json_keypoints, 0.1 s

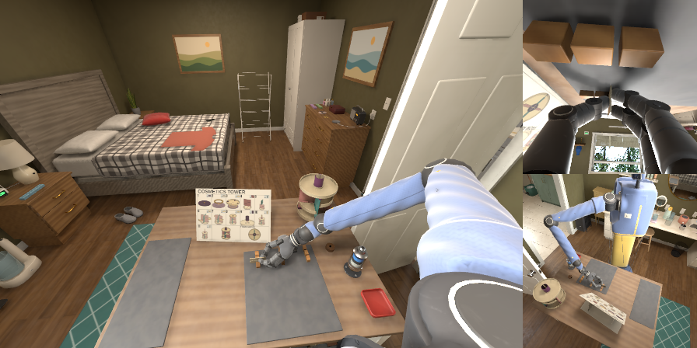R 605 -294 39, 25 72 -64, -94 33 0, 0, tips 0 -10 176, 15 10 178, -15 10 177. Head -26 34. Camera 121 -67 915, 75 -35 -56, -43 -90 -2
{"arm": {"points": [574.1, -381.0, 116.1, 614.1, -297.6, 38.9, 595.2, -290.9, 39.0], "thumb": [0.0, -10.4, 175.9], "index": [15.2, 10.2, 177.5], "middle": [-15.2, 10.4, 177.4]}, "head": [-0.446, 0.596]}

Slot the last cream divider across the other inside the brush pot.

{"arm": {"points": [573.6, -381.4, 127.3, 613.6, -298.0, 50.2, 594.8, -291.4, 50.2], "thumb": [0.0, -4.4, 173.1], "index": [15.2, 5.2, 175.5], "middle": [-15.2, 4.9, 175.2]}}
